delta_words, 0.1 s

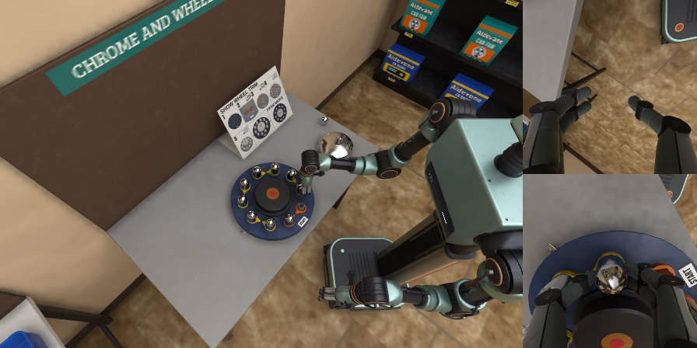R 195 1214 628, -1 100 0, 19 1 -98, 36, tips 0 -26 145, 12 26 146, -12 26 146. L 255 1131 130, -35 94 0, 91 34 -25, 52, tips 0 35 146, 12 -34 146, -12 -34 146. Base. Camera 1292, 0 87 50, 100 0 0

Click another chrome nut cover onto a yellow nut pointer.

R up 4 away 1 tipright 1 close 15t500524491i500481495m500481495 L left 3 away 1 tipaway 0 open 1t500499500i500500500m500500500 B500500500
